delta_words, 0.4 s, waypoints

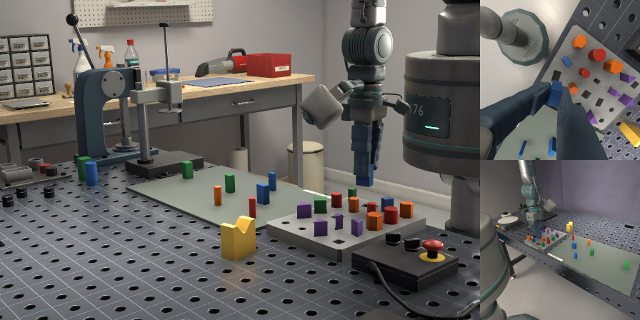R 238 322 1207, -3 100 -2, -59 -3 -81, 17. Base. Camera 425, -1 24 97, 100 4 0

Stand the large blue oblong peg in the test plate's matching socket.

R right 10 down 33 near 6 tipaway 0 close 17 B500500500
